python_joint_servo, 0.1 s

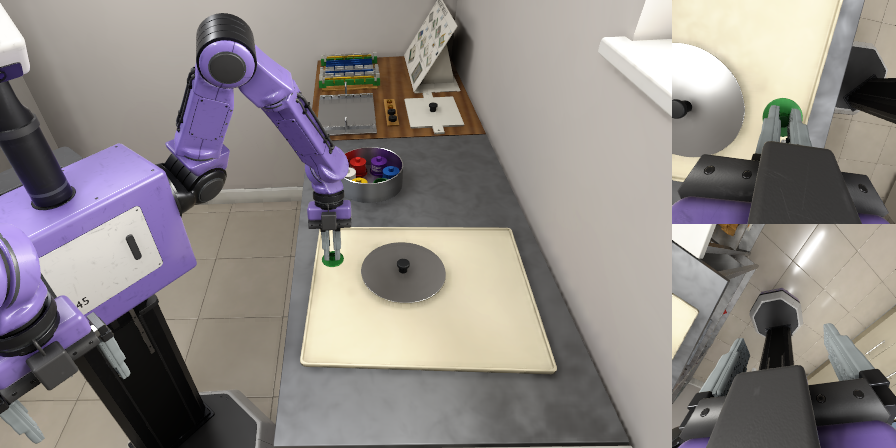R joints 148 39 64 106 97 115 -160, 401 -140 369, 0 0 -100, 0 -100 0, 94. L joints 158 6 -53 140 66 -46 -137, 272 417 108, 20 -22 -96, -75 -66 -1, 13. Torso joints 781. Base. Camera 840 -132 857, -54 54 -64, 74 67 -6
right.servo_j([2.588, 0.684, 1.124, 1.853, 1.692, 2.003, -2.791])
right.gripper.move(0.094)
left.servo_j([2.764, 0.102, -0.926, 2.442, 1.149, -0.796, -2.391])
left.gripper.move(0.013)
torso.move(0.781)
base.move(0.000, 0.000, 0.000)

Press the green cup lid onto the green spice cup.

right.servo_j([2.591, 0.687, 1.124, 1.854, 1.692, 2.005, -2.793])
left.servo_j([2.740, 0.206, -1.112, 2.333, 1.138, -0.863, -2.333])
left.gripper.move(0.000)
